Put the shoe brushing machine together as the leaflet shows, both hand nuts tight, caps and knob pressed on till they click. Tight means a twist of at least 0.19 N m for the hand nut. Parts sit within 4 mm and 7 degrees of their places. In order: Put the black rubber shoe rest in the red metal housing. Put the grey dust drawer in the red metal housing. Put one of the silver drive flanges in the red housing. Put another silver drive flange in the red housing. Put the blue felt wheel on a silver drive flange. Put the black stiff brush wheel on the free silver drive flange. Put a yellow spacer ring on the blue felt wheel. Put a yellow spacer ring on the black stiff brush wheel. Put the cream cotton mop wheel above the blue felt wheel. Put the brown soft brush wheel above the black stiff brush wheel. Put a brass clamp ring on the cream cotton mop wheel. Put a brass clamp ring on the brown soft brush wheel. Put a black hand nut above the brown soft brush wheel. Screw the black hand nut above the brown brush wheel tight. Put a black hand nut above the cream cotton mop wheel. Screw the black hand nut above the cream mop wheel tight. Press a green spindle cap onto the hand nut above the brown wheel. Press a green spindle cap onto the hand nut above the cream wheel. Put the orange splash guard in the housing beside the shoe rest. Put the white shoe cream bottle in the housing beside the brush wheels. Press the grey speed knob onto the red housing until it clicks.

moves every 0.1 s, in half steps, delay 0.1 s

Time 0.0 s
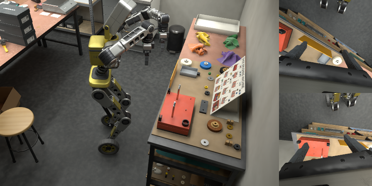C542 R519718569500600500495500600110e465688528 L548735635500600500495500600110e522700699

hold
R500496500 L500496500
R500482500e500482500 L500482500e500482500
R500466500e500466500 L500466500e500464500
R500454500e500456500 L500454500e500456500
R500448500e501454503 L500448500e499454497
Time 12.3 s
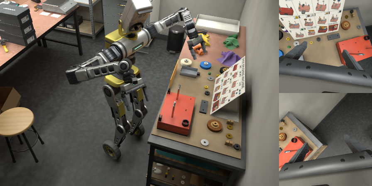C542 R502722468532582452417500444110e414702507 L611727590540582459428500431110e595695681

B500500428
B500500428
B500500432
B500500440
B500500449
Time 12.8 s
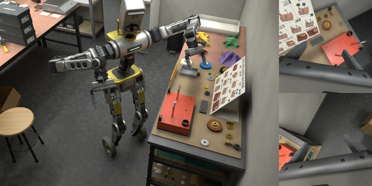C542 R461722468518582446405500469110e388702529 L600727558527582450412500452110e608695650

R502500501 B500500461
B500500475
R503500499 L502500501 B500500489
R504500501 L502500504
R503500499
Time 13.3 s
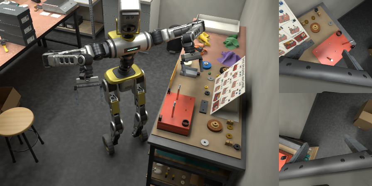C542 R446722472512582444402500479110e381702537 L593727546522582447408500462110e610695640

hold
hold
R500500500500498500500
hold
hold
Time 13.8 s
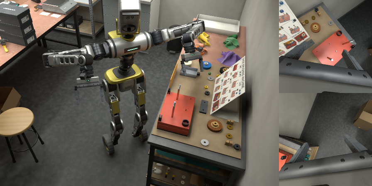C542 R446722472513582444402500478110e381702537 L593727547522582447408500462110e610695640

L514520487500498500495
L530544474500496500488
L543562462500496500500
L549570454500494500492
L552576453500494500500
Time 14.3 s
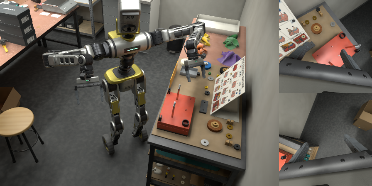C542 R446722472513582444402500478110e381702537 L601739539524582448409500458090e611698636

L552578453498494499493
L552578453498494499500e503514461
L553576452498494499492e500510454
L553576452498494499500
L553576452500492500492
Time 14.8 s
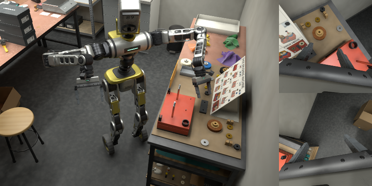C542 R446722472513582444402500478110e381702537 L616760526527582449412500453075e612702624

L553576452500492500500
L553576452498494499493
L552576453498494499500
L548572455498494499496
L541558462498496499500
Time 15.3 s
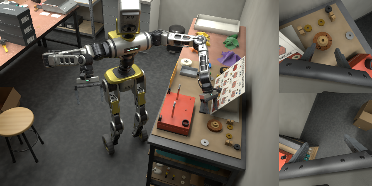C542 R446722472513582444402500478110e381702537 L629779514530582451415500448056e610710611

L532542471498496499500e487524459
L516522484e491510474
L503506495
hold
hold
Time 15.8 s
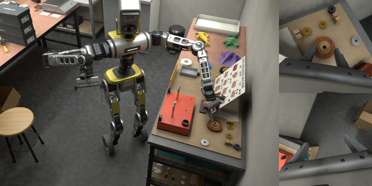C542 R446722472513582444402500478110e381702537 L634787509531582452416500446056e607715602

L506518495
L510534490502500501500
L509538487
L506532487
L506528492
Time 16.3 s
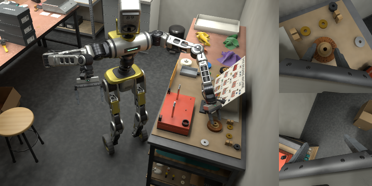C542 R446722472513582444402500478110e381702537 L636795507531582452416500446056e605720598

L506522495
L502514497
hold
hold
hold
L500500500500500500460
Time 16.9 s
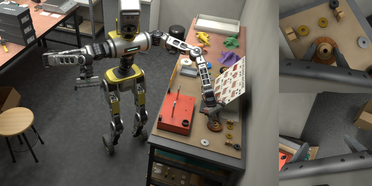C542 R446722472513582444402500478110e381702537 L636798506531582452416500446056e604722596

L500500500500500500460
L500500500500500500460
L502500501500500500490
L501486503500498500490
L499460504500498500490
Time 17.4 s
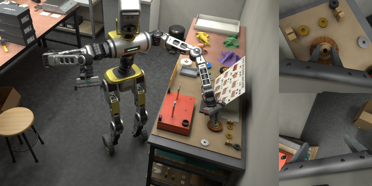C542 R446722472513582444402500478110e381702537 L636798506531582452416500446031e604722597

L492436519500494500500
L479426544500484500500
L470426564500478500500
L467428572499474502500e521450565
L468432575500472500500e514456563
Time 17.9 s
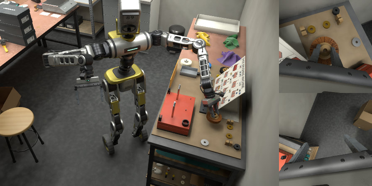C542 R446722472513582444402500478110e381702537 L633782515536582455422500438031e609711607

L470436579500472500500e512468564
L476444588500470500500e509476567
L483454595500468500500
L487468603501466498500
L490482605501464498500
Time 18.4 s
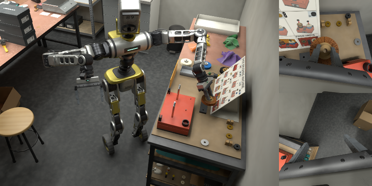C542 R446722472513582444402500478110e381702537 L625766538547581466442500419031e612703625

L487504603500464500500
L481530598500464500500
L475554589502466501500e499518533
L471570577502468501500
L468576568502470501500
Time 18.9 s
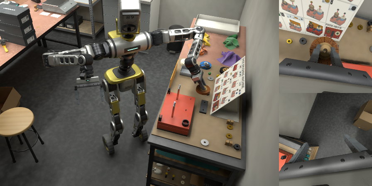C542 R446722472513582444402500478110e381702537 L620771567556581484474499404031e612709641

L466580567502470501500e503534499
L471578556501476503500e502530497
L481572535501486503500
L490560518502492501500
L495548507
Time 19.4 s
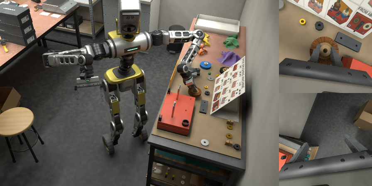C542 R446722472513582444402500478110e381702537 L613792580557582497494500400031e613716638

L499530502
L500512500
hold
hold
L500500500500500500518
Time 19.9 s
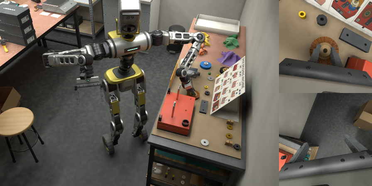C542 R446722472513582444402500478110e381702537 L613798581557582498495500400031e613717637

hold
hold
hold
L493488500
L483466500
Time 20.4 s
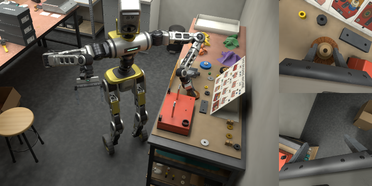C542 R446722472513582444402500478110e381702537 L613797581557582498495501400049e613717637

L478450497499508502500
L482444490501520503503
L501452481504536505507
L524470468504554508500
L538484463503566509504
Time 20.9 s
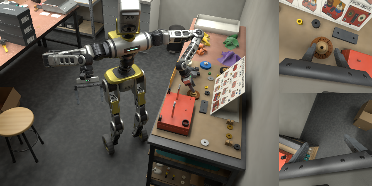C542 R446722472513582444402500478110e381702537 L610785578553584487475501403056e612714644

L541488462505570511500
L541492462506570509500
L539500461506570509500
L534506461507570507500
L531510463508570506500
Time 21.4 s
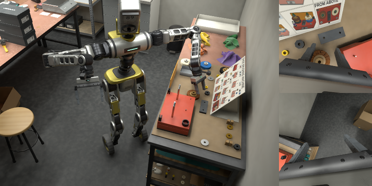C542 R446722472513582444402500478110e381702537 L622784566525590464417500444060e609715656

L525516464509572504500
L518524466511572502500e512490450
L512528469512570501500e512490440
L507530473512568501500e512496438
L504526476509562501500e508502442
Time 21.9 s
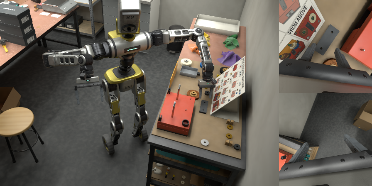C542 R446722472513582444402500478110e381702537 L627790557498594466400500506060e613713642

L503520482507550500500e504500452
L502514489504532498500
L501506496501514498500
hold
hold
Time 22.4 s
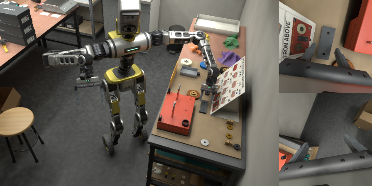C542 R446722472513582444402500478110e381702537 L627793554490595471405500531060e613713635

L497518493
L495536489500498500500
L496538488
L495532489
L497528491
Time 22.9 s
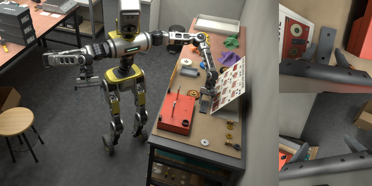C542 R446722472513582444402500478110e381702537 L626801552490595471405500530060e613716630

L497524493
L498514496
hold
hold
hold
L500500500500500500460
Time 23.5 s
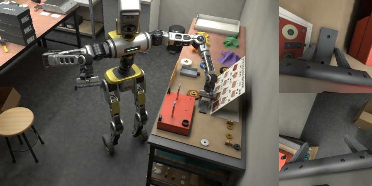C542 R446722472513582444402500478110e381702537 L626804551491595470405500530060e613717628

L500500500500500500460
L500500500500500500460
L500500500500500500490
L501486498500498500490
L498460496500496500490
L490436486500488500500
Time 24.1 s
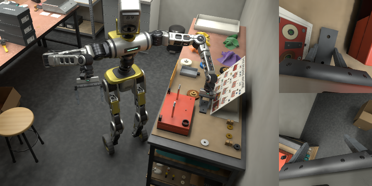C542 R446722472513582444402500478110e381702537 L626802551491595470404500529047e613716629

L478422472501474498500
L468418461503462499500
L464418453502454501500
L460420453502452501500e494458469
L454424454500452500500e491452460
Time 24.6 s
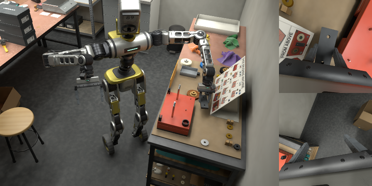C542 R446722472513582444402500478110e381702537 L618781542500595470400500498047e613706626

L446430455500450500500
L436438458502450501500
L428448460502450501500
L423458464500450500500
L420472471500450500500
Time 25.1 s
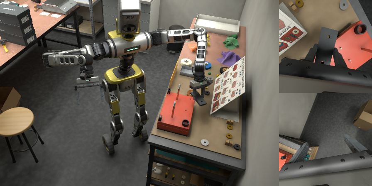C542 R446722472512582444402500478110e381702537 L602764530514596474411500454047e608695612

L419492480500450500500
L421514491500450500500e466478437
L422534504500450500500e466486440
L424548511498450499500e468500441
L427558518498450499500e466510440
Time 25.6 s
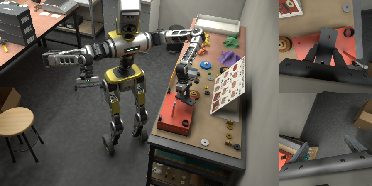C542 R446722472512582444402500478110e381702537 L582765527524596482438501421047e600690598

L434556518498456499500
L448544512498464499500
L467528509499476502500
L485512504
hold
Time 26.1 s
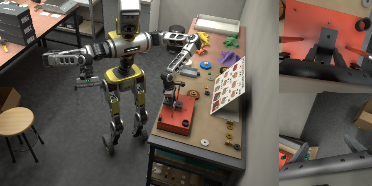C542 R446722472513582444402500478110e381702537 L566778531530595491471500404047e593694585

L500498500500500500500
hold
L509500497
L525502493
L538502490
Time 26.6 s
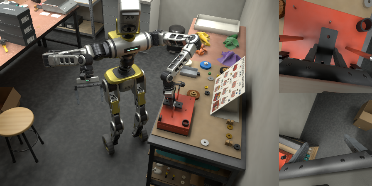C542 R446722472513582444402500478110e381702537 L567778531530595491471500404047e593694585

L545502487
L542502488
L538502490
L529504493
L512508496
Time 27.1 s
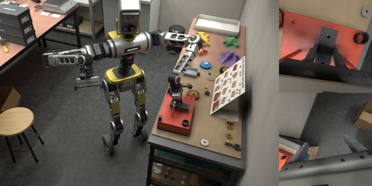C542 R446722472513582444402500478110e381702537 L578779528529595491471500404047e596696588

L501510498
L498512499
L500512500
L499512502
L499510502
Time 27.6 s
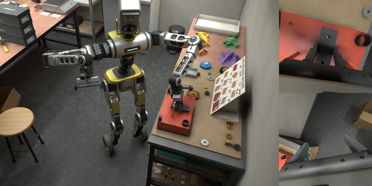C542 R446722472513582444402500478110e381702537 L579782527530595491471500404047e596698588

hold
hold
hold
L500506500
L500512500
hold
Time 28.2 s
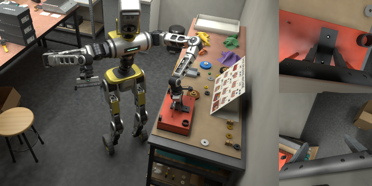C542 R446722472513582444402500478110e381702537 L579785527530595491471500404047e596699587

hold
hold
L500500500501500498516
hold
L500500500500500500500
hold
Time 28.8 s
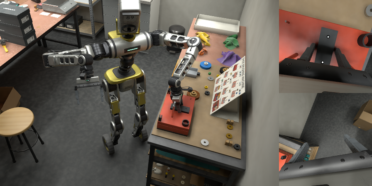C542 R446722472513582444402500478110e381702537 L579785527530595492471501404063e596699587

L496486502
L491462503e495472504
L490440508500500500497
L497430515502500504500
L518430527503500509487
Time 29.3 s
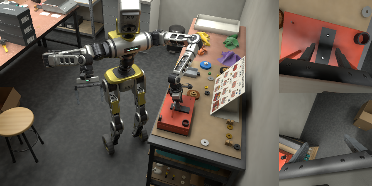C542 R446722472513582444402500478110e381702537 L577775529530595491471500404060e597693590

L543434540505502513500
L555448558504502515495
L554468574504500512500
L546490588503500509500
L536510595503500507500
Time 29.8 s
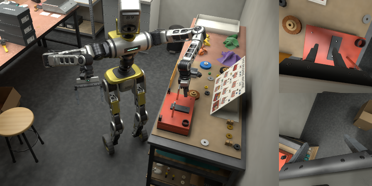C542 R446722472513582444402500478110e381702537 L589762544518598494470500405044e607691615

L528520597502500504500
L525524598502500504500
L524524599
L524524599503500502500e501564610
L525524598503500502500e490572612
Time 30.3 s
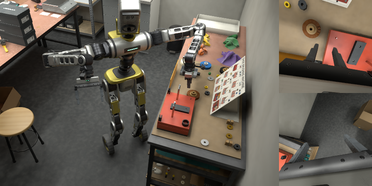C542 R446722472513582444402500478110e381702537 L597767571514599495470500405044e612704644

L526524600502498504500
L526520600502498504500
L523520601502500504500
L521520600504500505500
L520518601504500505500
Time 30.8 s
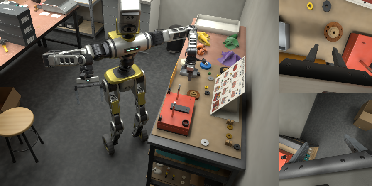C542 R446722472513582444402500478110e381702537 L604773598511599496470500405044e599724675

L520516601504500505500
L520516604504500505500
L520516601503500507500
L520516601503500507500
L520516601504500505500e424494547
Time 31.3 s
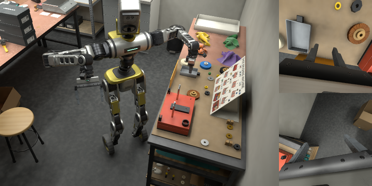C542 R446722472513582444402500478110e381702537 L609778626505600498470500405044e576733694

L518516600502500504500e430472542
L516514589502500504500e444470532
L513510570502500504500
L509506543
L505502518
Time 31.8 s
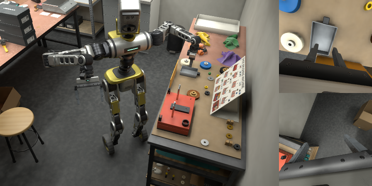C542 R446722472513582444402500478110e381702537 L613781648501600500470500405044e564728701

L501500506
hold
hold
L520514492
L542528485
